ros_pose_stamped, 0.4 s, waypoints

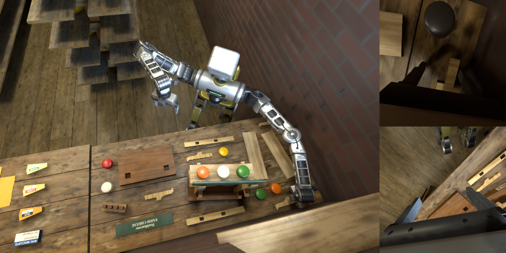R 344 -211 264, 0 0 -100, 0 100 0, 110. L 456 628 19, -18 23 -96, 80 60 0, 80. Base. Camera 792 74 1119, -41 -13 -90, -38 92 4
right_pose: {position: {x: 0.3443, y: -0.2111, z: 0.2641}, orientation: {x: 0.000, y: 1.000, z: 0.000, w: 0.000}}
right_gripper: {position: 0.1100}
left_pose: {position: {x: 0.4556, y: 0.6280, z: 0.0190}, orientation: {x: -0.441, y: -0.885, z: -0.065, w: 0.134}}
left_gripper: {position: 0.0800}
base: {forward: 0.0000, left: 0.0000, turn_left: 0.000}

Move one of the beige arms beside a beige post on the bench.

right_pose: {position: {x: 0.3442, y: -0.2113, z: 0.2640}, orientation: {x: 0.000, y: 1.000, z: 0.000, w: 0.000}}
left_pose: {position: {x: 0.4553, y: 0.6288, z: 0.0161}, orientation: {x: -0.441, y: -0.885, z: -0.068, w: 0.132}}
base: {forward: 0.0001, left: 0.0001, turn_left: 0.000}
